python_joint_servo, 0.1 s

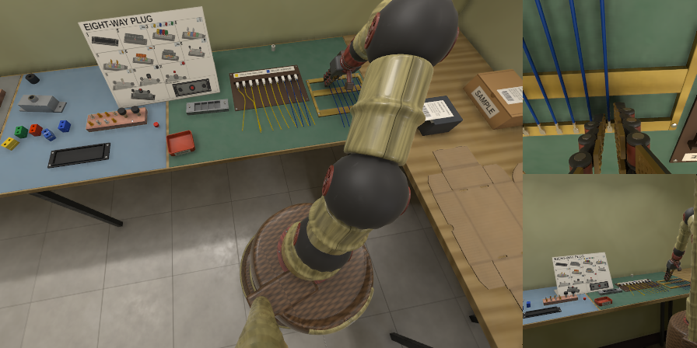R joints 45 11 41 80 30 26 -52, 566 -454 28, 45 -14 -88, 31 95 0, 10. Torso joints 29. Base. Camera 29 158 737, 37 -20 -91, -47 -88 0
arm.servo_j([0.789, 0.193, 0.720, 1.390, 0.522, 0.447, -0.900])
arm.gripper.move(0.010)
torso.move(0.029)
base.move(0.000, 0.000, 0.000)

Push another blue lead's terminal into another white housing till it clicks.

arm.servo_j([0.790, 0.198, 0.724, 1.387, 0.527, 0.443, -0.906])
